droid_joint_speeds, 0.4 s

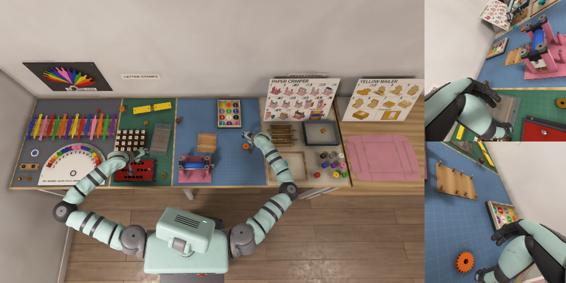R joints 70 68 -62 78 105 -60 6, 623 -320 104, -3 -8 -100, 84 54 -7, 53, tips 13 6 104, 20 72 105, 5 72 105. L joints 82 93 -71 116 112 -54 17, 489 268 199, 0 1 -100, -77 64 0, 38, tips 13 -14 104, 20 -64 105, 5 -64 105. Torso joints 219. Base. Camera 103 -98 1420, 37 -1 -93, -1 -100 0

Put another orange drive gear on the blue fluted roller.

[-0.23, 0.02, 0.05, 0.19, -0.46, 0.44, -0.35, 0.33, 0.000, 0.000, 0.000, 0.000, 0.000, 0.000, 0.000, 0.000, 0.000, 0.00, 0.00, 0.00, 0.00, 0.00, 0.00, 0.00, 0.53, 0.000, 0.000, 0.000, 0.000, 0.000, 0.000, 0.000, 0.000, 0.000, 0.000, 0.000, 0.000, 0.000]
